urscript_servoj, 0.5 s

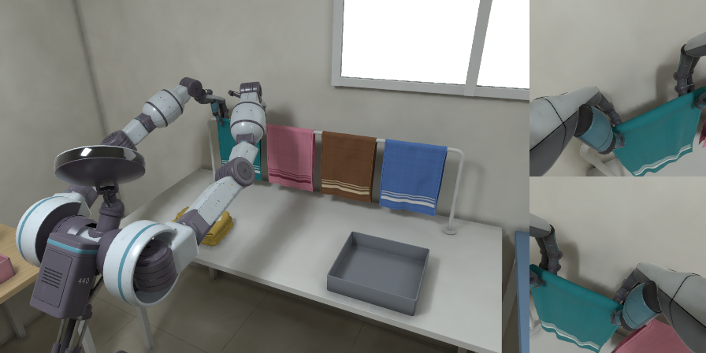R joints 130 1 -35 36 36 -78 25, 1082 -13 1171, 10 21 -97, 99 -1 10, 12, tips 21 41 154, 29 74 155, 5 73 155. L joints 137 20 -71 40 75 -69 23, 1083 174 1168, 10 -21 -97, -99 0 -10, 7, tips 21 -43 154, 30 -73 154, 5 -68 156. Torso joints 291. Base. Camera -558 -940 1816, 79 43 -44, 46 -89 -4
servoj([2.2618, 0.0230, -0.6136, 0.6237, 0.6362, -1.3635, 0.4352]) # right
rq_move(230) # right
set_thumb([0.021, 0.041, 0.154]) # right
set_index([0.029, 0.074, 0.155]) # right
set_middle([0.005, 0.073, 0.155]) # right
servoj([2.3935, 0.3532, -1.2330, 0.7012, 1.3060, -1.2006, 0.3969]) # left
rq_move(239) # left
set_thumb([0.021, -0.043, 0.154]) # left
set_index([0.030, -0.073, 0.154]) # left
set_middle([0.005, -0.068, 0.156]) # left
set_torso([0.291])
set_base([0.000, 0.000, 0.0000])

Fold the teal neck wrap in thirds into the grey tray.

servoj([2.2661, 0.0263, -0.6117, 0.6380, 0.6361, -1.3744, 0.4402]) # right
rq_move(255) # right
set_thumb([0.022, 0.056, 0.150]) # right
set_index([0.030, 0.064, 0.153]) # right
set_middle([0.006, 0.068, 0.154]) # right
servoj([2.4050, 0.3551, -1.2301, 0.7052, 1.3053, -1.2102, 0.3990]) # left
rq_move(255) # left
set_thumb([0.022, -0.057, 0.150]) # left
set_index([0.029, -0.066, 0.152]) # left
set_middle([0.006, -0.062, 0.153]) # left
